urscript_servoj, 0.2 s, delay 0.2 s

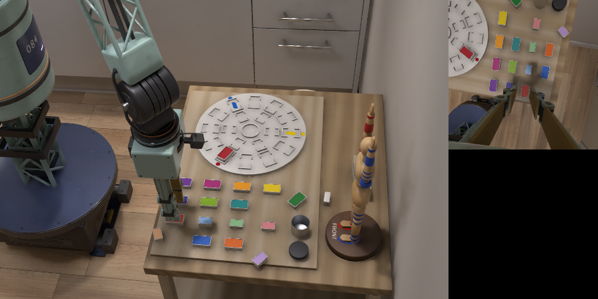R joints 39 52 107 2 22 -42, 617 -464 69, 0 1 -100, 3 -100 -1, 38. Torso joints 155. Camera 903 -1215 1129, -14 65 -75, 99 14 -6
servoj([0.6737, 0.9035, 1.8678, 0.0353, 0.3771, -0.7364])
rq_move(200)
set_torso([0.155])

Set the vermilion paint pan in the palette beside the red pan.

servoj([0.6754, 0.9216, 1.8711, 0.0032, 0.3448, -0.6782])
